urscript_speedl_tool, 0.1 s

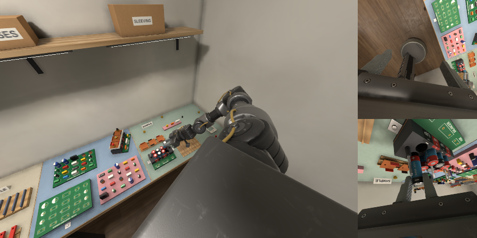R -88 696 482, -71 70 10, -13 0 -99, 25. L -470 248 -84, 0 100 0, 14 0 99, 110. Base. Head -52 44. Camera 806, 0 69 72, 100 0 0

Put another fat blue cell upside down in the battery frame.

speedl(in_tool([0.033, -0.001, 0.023, 0.00, 0.00, 0.00]), a=5) # right
rq_move(255) # right
speedl(in_tool([0.000, 0.000, 0.000, 0.00, 0.00, 0.00]), a=5) # left
rq_move(0) # left
set_base([0.000, 0.000, 0.00])
set_head([0.00, 0.00])
